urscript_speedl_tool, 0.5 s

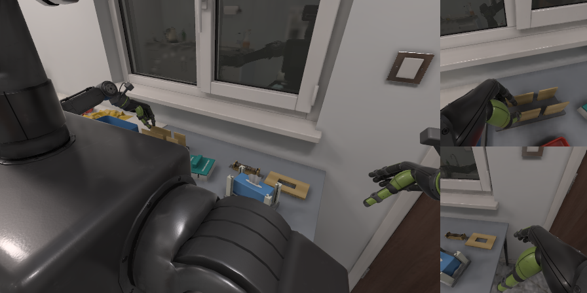R 377 337 379, -45 82 36, 62 -1 79, 96, tips 15 -12 123, 21 106 124, 4 106 125, -13 107 122, -28 104 102. L -303 422 870, 44 87 -21, -37 -4 -93, 4, tips 15 -33 125, 16 -60 126, 6 -44 74, -10 -40 66, -22 -39 59. Base. Camera 541, 2 52 85, 100 -3 0

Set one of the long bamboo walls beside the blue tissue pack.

speedl(in_tool([0.000, 0.000, 0.000, 0.00, 0.00, 0.00]), a=5) # right
rq_move(0) # right
set_thumb([0.000, 0.000, 0.000]) # right
set_index([0.000, 0.000, 0.000]) # right
set_middle([0.000, 0.000, 0.000]) # right
set_ring([0.000, 0.000, 0.000]) # right
set_little([0.000, 0.000, 0.000]) # right
speedl(in_tool([-0.010, -0.001, 0.007, 0.01, 0.01, -0.01]), a=5) # left
rq_move(245) # left
set_thumb([0.000, 0.000, 0.000]) # left
set_index([0.000, 0.000, 0.000]) # left
set_middle([0.000, 0.000, 0.000]) # left
set_ring([0.000, 0.000, 0.000]) # left
set_little([0.000, 0.000, 0.000]) # left
set_base([0.000, 0.000, 0.000])
